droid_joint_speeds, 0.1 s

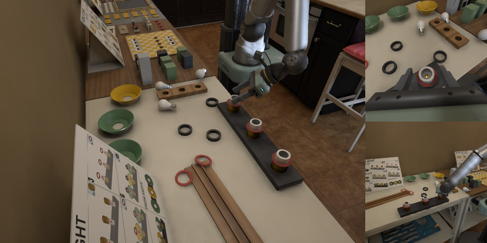R joints 6 29 -10 115 -49 63 -43, 400 -262 911, -38 -65 -65, -87 50 0, 64. Torso joints 454. Base. Camera 1051 -658 1424, -73 21 -65, 30 95 -3

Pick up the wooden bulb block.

[0.00, -0.06, 0.00, -0.02, 0.02, 0.06, -0.07, 0.42, 0.000, 0.000, 0.000, 0.00]
